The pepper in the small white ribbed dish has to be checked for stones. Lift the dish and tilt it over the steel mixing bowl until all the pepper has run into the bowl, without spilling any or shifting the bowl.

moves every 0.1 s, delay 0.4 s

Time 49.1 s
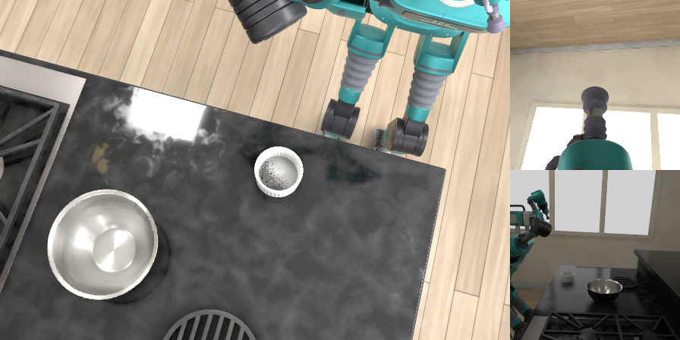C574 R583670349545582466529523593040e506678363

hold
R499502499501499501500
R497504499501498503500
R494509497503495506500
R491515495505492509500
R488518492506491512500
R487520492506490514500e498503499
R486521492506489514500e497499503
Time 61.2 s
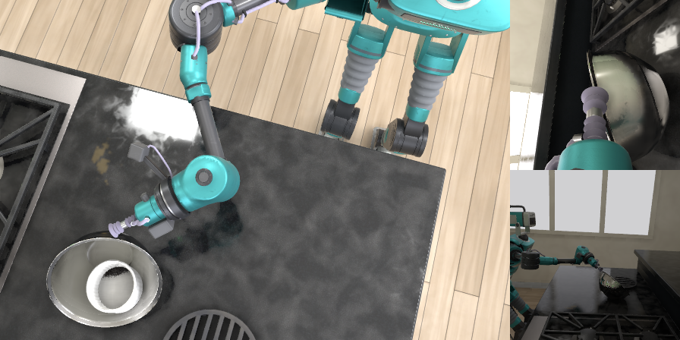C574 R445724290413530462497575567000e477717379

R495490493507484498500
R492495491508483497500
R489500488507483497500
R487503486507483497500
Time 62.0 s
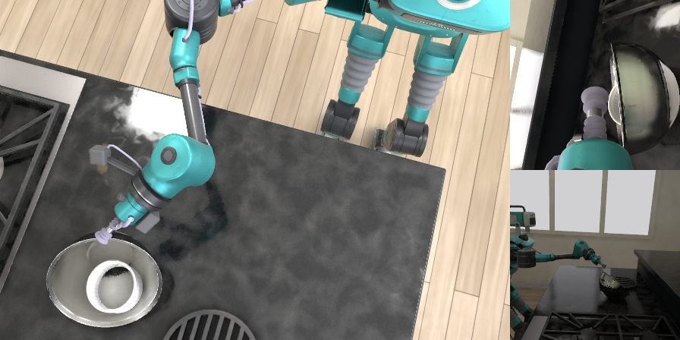C574 R440719285433543440476564573040e475714383

R494513500505487499500
R497515506504490499500
R498513513503494499500
R498510517e491502519
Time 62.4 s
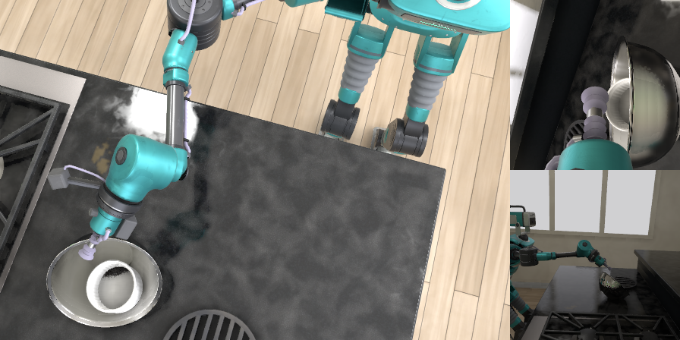C574 R434722279451553431461558572040e477712379

R497508518e492500521
R496508518
R496509518
R497510517
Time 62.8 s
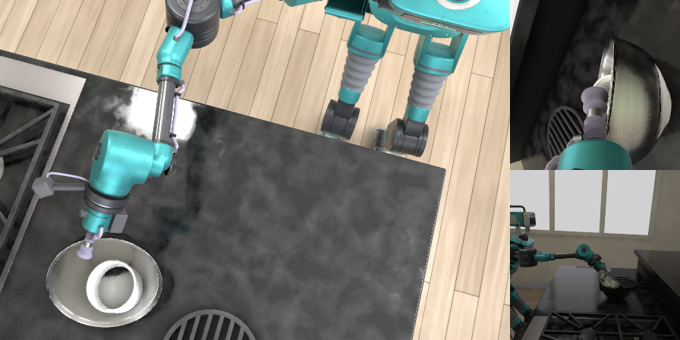C574 R433728284461557428453555569040e474714385

R497510517
R497511516
R497513515
R497514514
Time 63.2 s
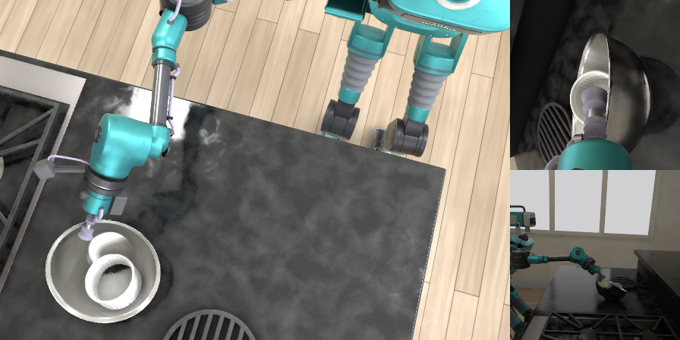C574 R431732292461557428453555569040e471715393

R497514513
R498513512
R498511510
R499509507
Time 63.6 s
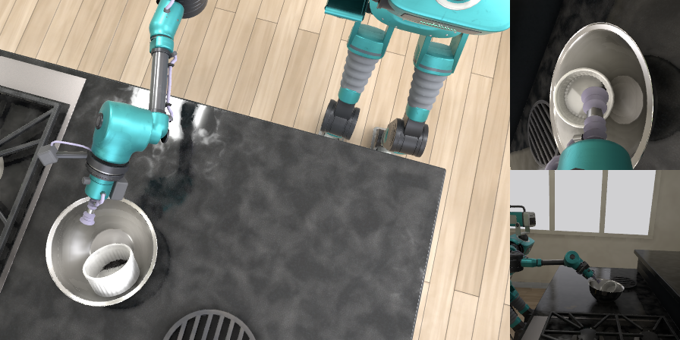C574 R430737298461557428453555569040e470718401

R499506504
hold
hold
hold
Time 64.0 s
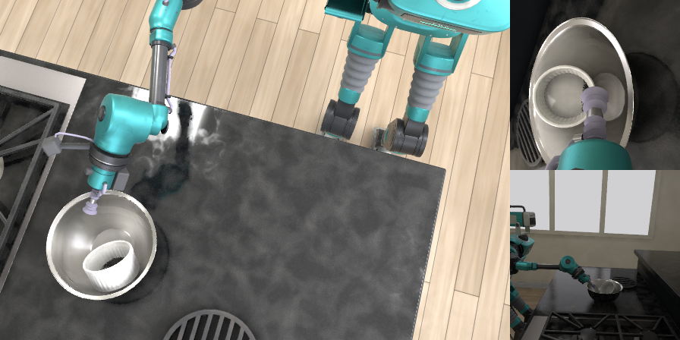C574 R429743303461557428453555569040e469720405

R501496499500498499460
R502492496500495498500
R504491492501491496500
R507493487502488494500
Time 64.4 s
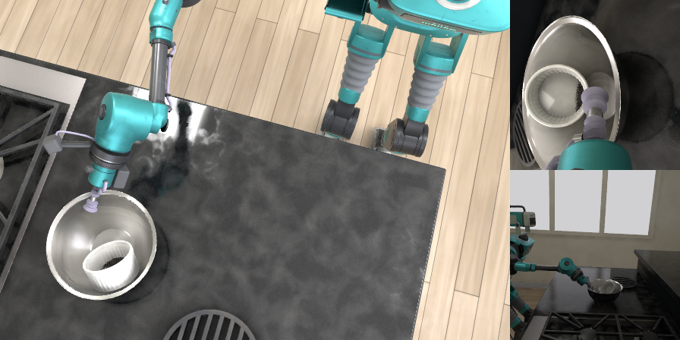C574 R429743303461558428453555569040e469720405

R510499482502485493500
R513506478502483493500
R513511476503483493500
R513512475503484493500
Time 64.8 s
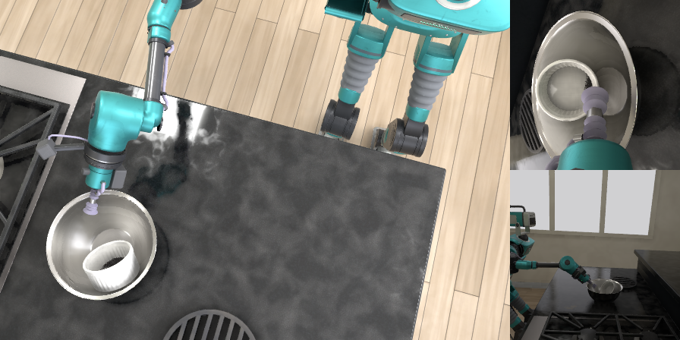C574 R431740300474560425448557564000e469718402

R512515474501487494500
R510520474501492496500
R507521477501496498500
R505518480500498499500
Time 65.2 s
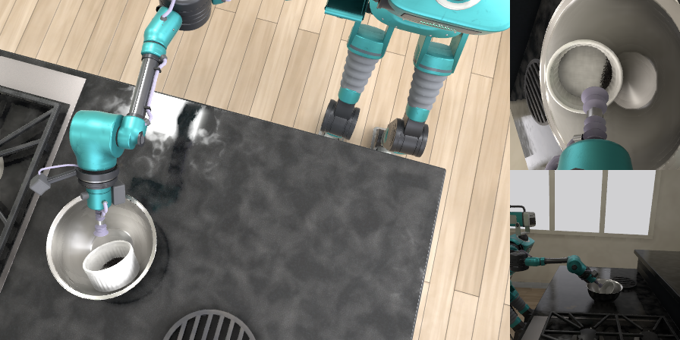C574 R437744288503565424439561550000e473717387

R503513486500499500500
R502508490
R501503492499500501500
R501505494e515505480
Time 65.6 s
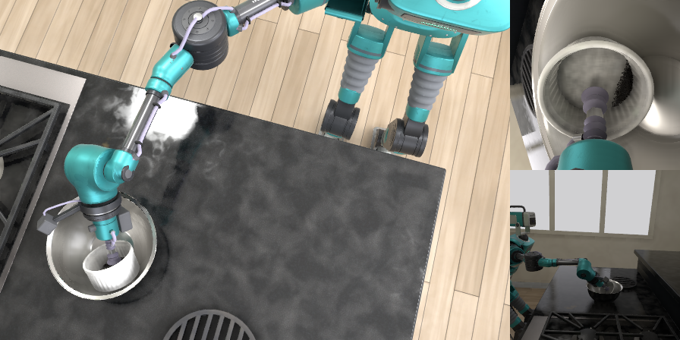C574 R440752279510565424438563546000e481721371

R500506497501500500500e513506488
R501506499e505504496
R500506500e501503499
hold
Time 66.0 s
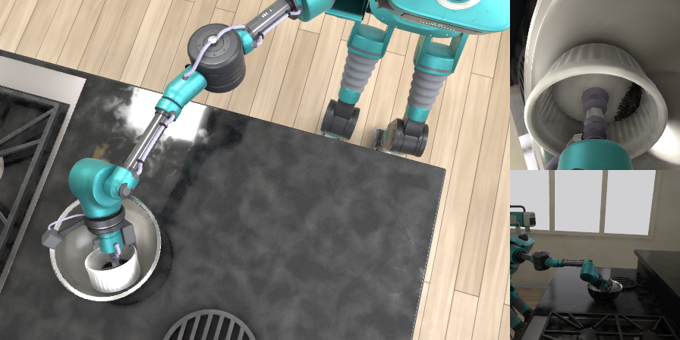C574 R441754275510564424437563545000e488722362

hold
hold
R499502501e493506509
R499497503
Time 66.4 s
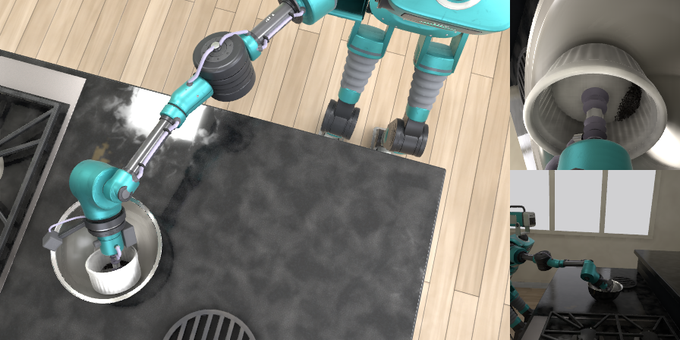C574 R441754275510565425437563546000e489722360

R498490506
R498481507501500500500
R498470509505499502500
R499461510508497503500
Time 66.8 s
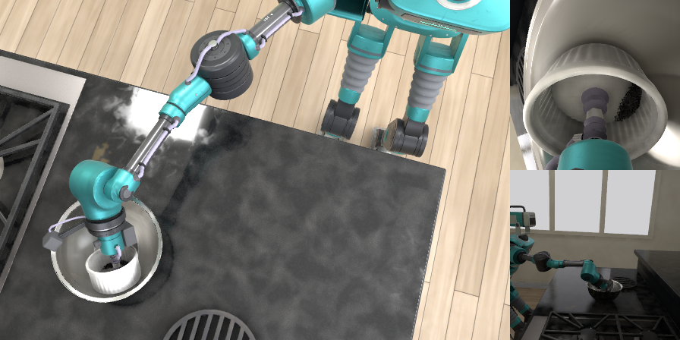C574 R441754276510565425437563546000e486724364

R505462514510496503500
R512468518512496504500
R517475523512496504500e481492529
R526483527513495504500e479493533
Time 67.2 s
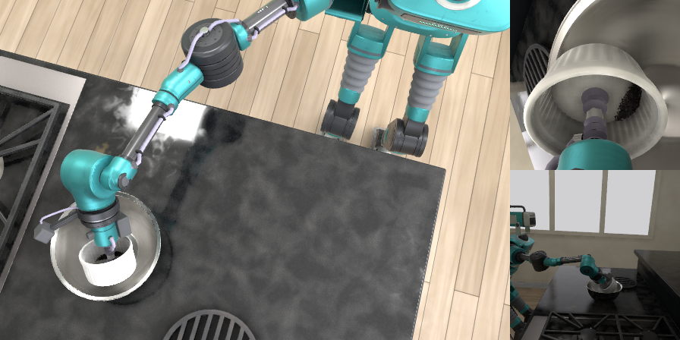C574 R440740280510571431435557549000e486717364

R535490530514495504500
R540497531514495504500
R543501528513495503500
R546505525512496503500
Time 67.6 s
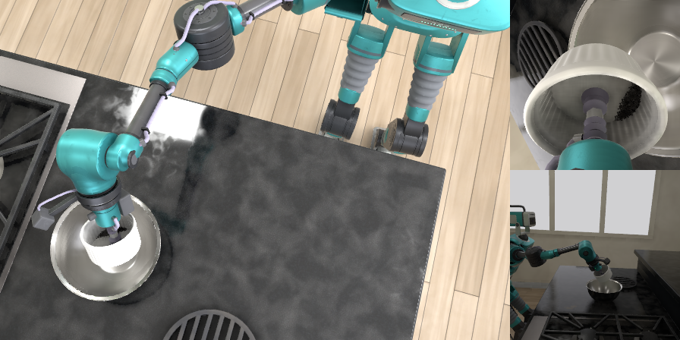C574 R448731289509582444429544554000e479713375

R547507524511496503500
R547508524510496503500
R547508523510496502500
R547508522511496502500
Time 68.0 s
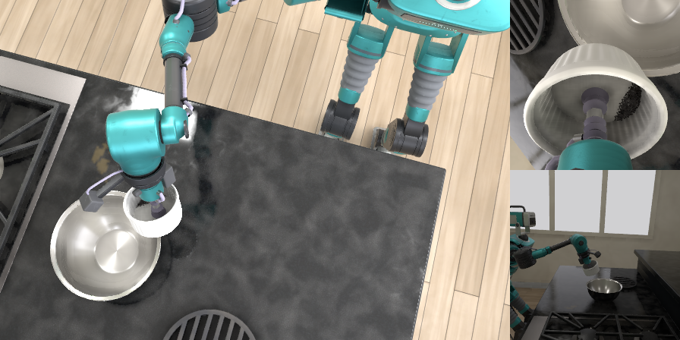C574 R469731302506593463422528557000e474714386

R547508522511496503500
R547510522510497503500
R545514521509497502500
R539522519509497502500
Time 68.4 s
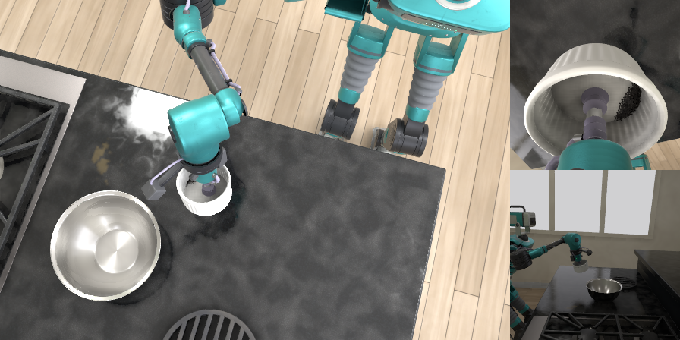C574 R487735311504597476419517556000e472714390

R532530516508497501500e502496495
R523536511505498501500
R515537507503499501500
R509532504502499500500
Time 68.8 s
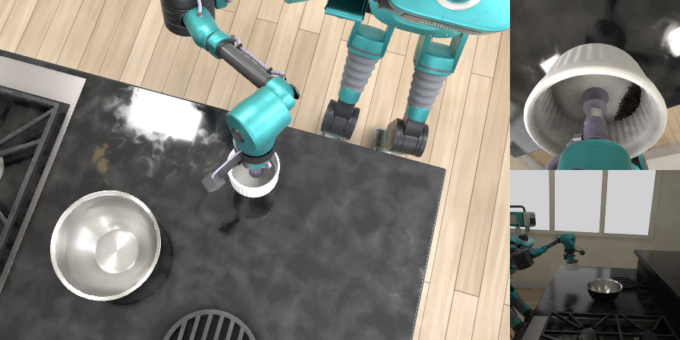C574 R508743321500600492415504553000e473715387

R504523502
R502515501
R501508501
R500503500
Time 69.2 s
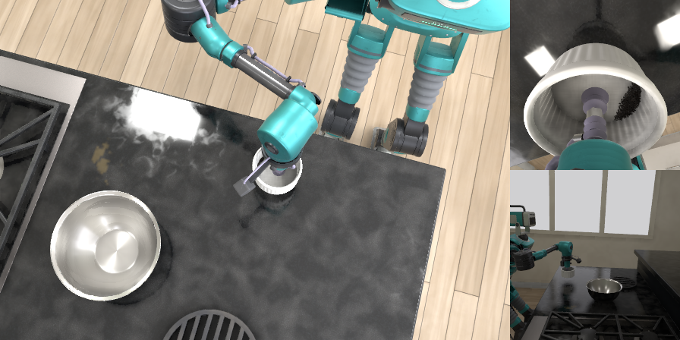C574 R513757324499600496415501552000e474717386

hold
hold
hold
hold
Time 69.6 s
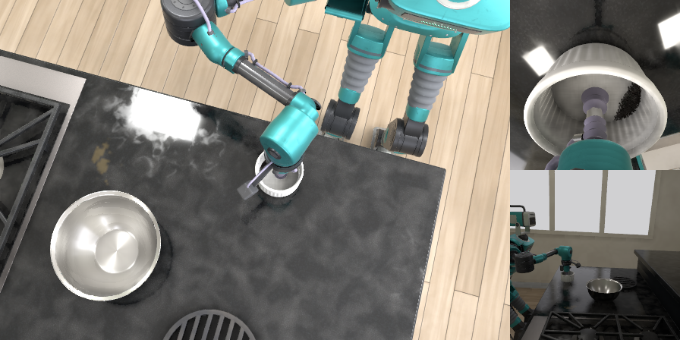C574 R514761324499600496414501552000e473720386

hold
R500500500500500500530
hold
hold
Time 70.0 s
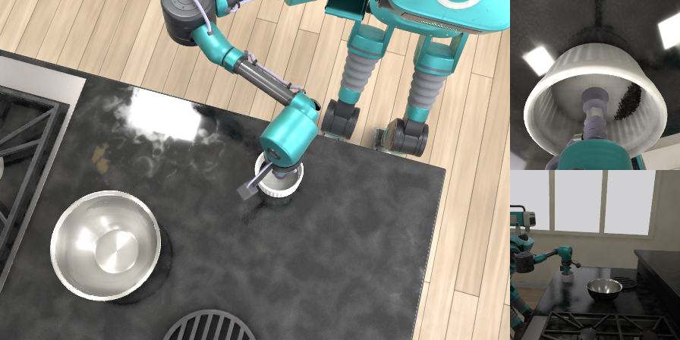C574 R514761324499600496414501552000e473720386

hold
hold
hold
hold
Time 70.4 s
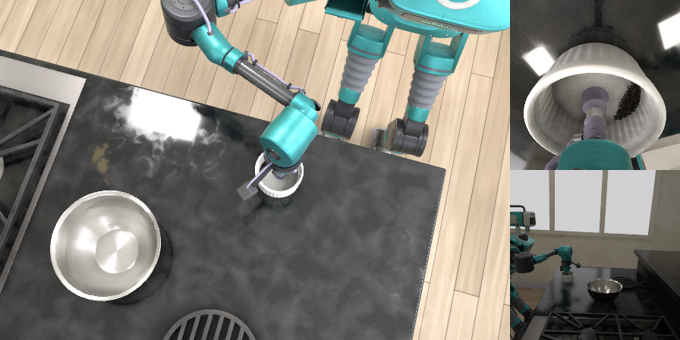C574 R514761324499600496414501552040e473720386

R500498500
R500495500
R500490500500500501500
R500480500500500502500
R500467500501500503500e503484495
